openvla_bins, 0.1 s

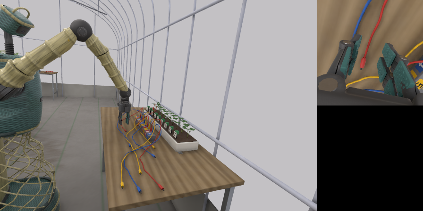R -270 127 1282, -10 97 23, 86 -3 51, 42. Base. Camera 498, 10 -97 -23

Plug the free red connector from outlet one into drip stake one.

131 127 122 128 128 128 102 128 128 128
